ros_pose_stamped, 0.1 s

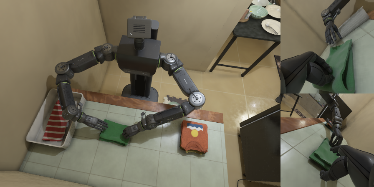R 519 -186 912, 1 17 -98, 5 98 17, 73, tips 13 24 104, 20 106 95, 3 112 99, -13 109 94, -28 97 79. L 539 9 887, 22 -38 -90, -45 78 -44, 6, tips 13 -30 104, 18 -48 106, 3 -49 105, -10 -49 102, -24 -51 92. Base. Camera 760 122 1909, -46 -7 -89, -18 98 2
right_pose: {position: {x: 0.5187, y: -0.1856, z: 0.9123}, orientation: {x: 0.025, y: 0.996, z: 0.087, w: 0.001}}
right_gripper: {position: 0.0725}
right_thumb: {thumb_x: 0.0129, thumb_y: 0.0242, thumb_z: 0.1043}
right_index: {index_x: 0.0202, index_y: 0.1062, index_z: 0.0952}
right_middle: {middle_x: 0.0034, middle_y: 0.1124, middle_z: 0.0986}
right_ring: {ring_x: -0.0125, ring_y: 0.1086, ring_z: 0.0940}
right_little: {little_x: -0.0278, little_y: 0.0968, little_z: 0.0792}
left_pose: {position: {x: 0.5386, y: 0.0090, z: 0.8869}, orientation: {x: -0.254, y: 0.940, z: -0.218, w: 0.060}}
left_gripper: {position: 0.0059}
left_thumb: {thumb_x: 0.0126, thumb_y: -0.0301, thumb_z: 0.1043}
left_index: {index_x: 0.0175, index_y: -0.0485, index_z: 0.1055}
left_middle: {middle_x: 0.0033, middle_y: -0.0486, middle_z: 0.1051}
left_ring: {ring_x: -0.0104, ring_y: -0.0490, ring_z: 0.1021}
left_little: {little_x: -0.0236, little_y: -0.0509, little_z: 0.0919}
base: {forward: 0.0000, left: 0.0000, turn_left: 0.000}

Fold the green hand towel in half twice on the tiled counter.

right_pose: {position: {x: 0.5181, y: -0.1836, z: 0.9064}, orientation: {x: 0.025, y: 0.996, z: 0.087, w: 0.001}}
right_gripper: {position: 0.0717}
right_thumb: {thumb_x: 0.0124, thumb_y: 0.0245, thumb_z: 0.1040}
right_index: {index_x: 0.0204, index_y: 0.1076, index_z: 0.0942}
right_middle: {middle_x: 0.0034, middle_y: 0.1115, middle_z: 0.0988}
right_ring: {ring_x: -0.0126, ring_y: 0.1085, ring_z: 0.0941}
right_little: {little_x: -0.0278, little_y: 0.0970, little_z: 0.0791}
left_pose: {position: {x: 0.5390, y: 0.0095, z: 0.8853}, orientation: {x: -0.254, y: 0.941, z: -0.218, w: 0.060}}
left_gripper: {position: 0.0122}
left_thumb: {thumb_x: 0.0114, thumb_y: -0.0242, thumb_z: 0.1054}
left_index: {index_x: 0.0176, index_y: -0.0484, index_z: 0.1055}
left_middle: {middle_x: 0.0033, middle_y: -0.0491, middle_z: 0.1057}
left_little: {little_x: -0.0235, little_y: -0.0509, little_z: 0.0919}
base: {forward: -0.0002, left: 0.0001, turn_left: 0.000}
